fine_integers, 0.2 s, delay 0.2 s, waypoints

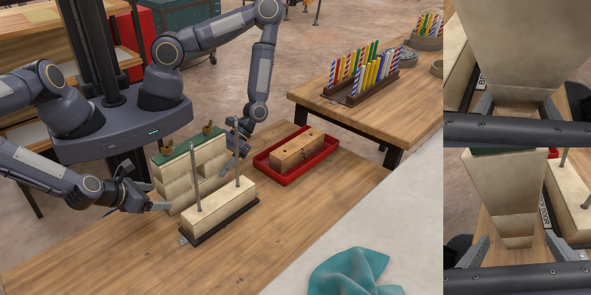R 380 -22 77, -13 78 -61, 99 16 0, 90. L 346 192 55, 12 -78 -62, -99 -16 0, 57. Base. Camera 1056 -184 734, -70 39 -60, 52 85 -5
38019,-2226,7667,-15204,-17782,-7458,8993,34599,19185,5517,18278,-15589,8879,5698,0,0,0

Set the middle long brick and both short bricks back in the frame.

37525,996,5279,-15231,-17804,-7435,8993,34543,19226,5461,18297,-15693,8850,4695,-24,19,2
